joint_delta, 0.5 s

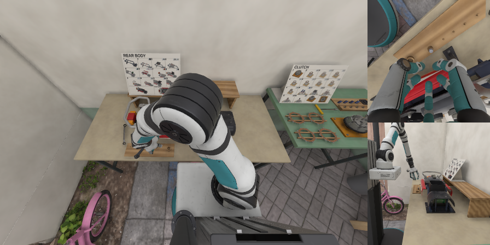R joints -64 27 124 -42 27 102, 329 383 163, 33 -2 -94, 94 -1 33, 38, tips 0 -27 146, 25 -8 146, 16 22 146, -16 22 146, -26 -8 146. Torso joints 713. Base. Head 0 57. Camera 10 190 906, 54 0 -84, 0 -100 0

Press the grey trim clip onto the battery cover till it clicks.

R509633438363446638501t500500500i500500500m500501500r500500500l500500500 B500500500
